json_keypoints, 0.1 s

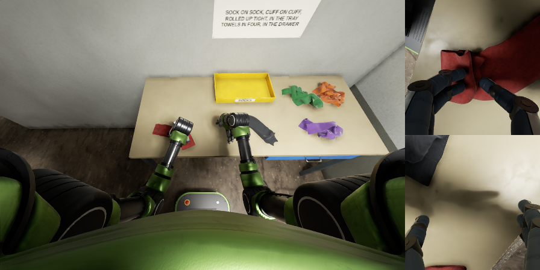R 523 -131 877, 0 0 -100, -86 -51 0, 126, tips 0 -75 145, 12 74 147, -12 74 147. L 486 112 856, -7 -3 -100, 90 42 -8, 20, tips 0 19 145, 12 -18 146, -12 -18 146. Base. Head 0 63. Camera 96 0 1674, 45 0 -89, 0 -100 0
{"right": {"points": [523.1, -131.2, 997.4, 585.9, -93.4, 877.5, 460.5, -168.4, 877.2], "thumb": [0.0, -74.9, 145.4], "index": [11.5, 74.3, 146.6], "middle": [-11.5, 74.1, 146.5]}, "left": {"points": [494.8, 115.7, 975.6, 504.6, 120.5, 854.4, 468.3, 103.4, 857.4], "thumb": [0.0, 19.1, 145.0], "index": [11.5, -18.4, 146.0], "middle": [-11.5, -18.3, 146.0]}, "base": [0.0, 0.0, 0.000], "head": [0.000, 1.100]}

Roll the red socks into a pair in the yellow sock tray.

{"right": {"points": [523.3, -131.2, 997.3, 586.1, -93.4, 877.4, 460.8, -168.5, 877.2], "thumb": [0.0, -75.1, 145.7], "index": [11.5, 74.2, 146.6], "middle": [-11.5, 74.2, 146.4]}, "left": {"points": [494.8, 115.7, 975.3, 506.7, 121.4, 854.0, 466.6, 102.6, 857.3], "thumb": [0.0, 20.9, 145.2], "index": [11.5, -20.2, 146.1], "middle": [-11.5, -20.6, 146.4]}, "base": [-0.2, 0.1, 0.000], "head": [0.001, 1.099]}
